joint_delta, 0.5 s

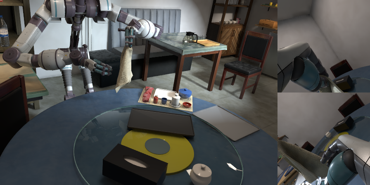R joints 48 43 -52 123 -10 -36 140, 673 10 230, 37 90 -22, 92 -38 0, 41, tips 22 27 153, 30 88 154, 6 89 154. L joints 79 57 -57 124 20 -35 56, 748 97 409, 62 -37 -69, -59 36 -72, 0, tips 20 -46 154, 27 -64 155, 6 -61 155. Torso joints 483. Base. Camera 2048 -608 794, -76 48 -43, 49 86 9

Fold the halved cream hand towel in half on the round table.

R506476495487498492489487t500510499i500494499m500495499 L500500500500500500500501t504472490i501517493m501507496 B500500500
